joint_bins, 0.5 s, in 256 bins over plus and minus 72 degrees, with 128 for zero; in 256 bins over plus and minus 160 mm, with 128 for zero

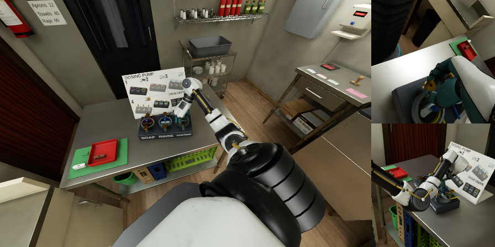R joints 26 36 88 76 -113 -80, 429 -350 117, 0 0 -100, -10 100 0, 18, tips 15 30 124, 24 64 126, 6 62 126, -10 43 56, -22 42 51. Torso joints 444. Base. Head -40 50. Camera 51 -55 682, 49 -41 -77, -64 -77 0

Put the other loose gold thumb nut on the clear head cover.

127 127 128 127 129 127 8 128 128 128 128 128 128 128 128 128 128 128 128 128 128 128 128 128 128 128 128 128
